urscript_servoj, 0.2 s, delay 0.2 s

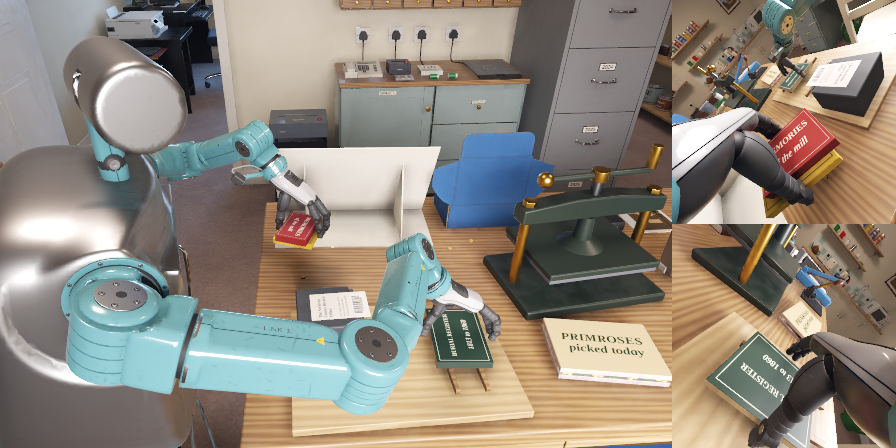R joints 82 18 -81 76 35 -81 80, 650 -108 50, 1 -1 -100, 94 -33 1, 96, tips 15 -18 120, 21 112 121, 4 112 122. L joints 41 60 -24 138 64 -82 23, 422 217 145, 0 0 -100, -82 57 0, 83, tips 15 2 125, 21 -95 126, 4 -96 126. Torso joints 234. Base. Camera 193 -721 755, 27 81 -53, 95 -32 -1
servoj([1.4331, 0.3085, -1.4164, 1.3255, 0.6069, -1.4064, 1.3994]) # right
rq_move(0) # right
set_thumb([0.015, -0.018, 0.120]) # right
set_index([0.021, 0.112, 0.121]) # right
set_middle([0.004, 0.112, 0.122]) # right
servoj([0.7219, 1.0404, -0.4167, 2.4140, 1.1203, -1.4244, 0.4024]) # left
rq_move(35) # left
set_thumb([0.015, 0.002, 0.125]) # left
set_index([0.021, -0.095, 0.126]) # left
set_middle([0.004, -0.096, 0.126]) # left
set_torso([0.234])
set_base([0.000, 0.000, 0.0000])

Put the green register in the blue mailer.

servoj([1.4206, 0.3052, -1.4195, 1.3166, 0.5946, -1.3927, 1.4041]) # right
set_thumb([0.015, -0.016, 0.122]) # right
set_index([0.021, 0.109, 0.123]) # right
set_middle([0.004, 0.110, 0.124]) # right
servoj([0.7231, 1.0407, -0.4159, 2.4139, 1.1222, -1.4253, 0.4026]) # left
rq_move(74) # left
set_thumb([0.016, -0.020, 0.127]) # left
set_index([0.021, -0.077, 0.127]) # left
set_middle([0.004, -0.090, 0.126]) # left
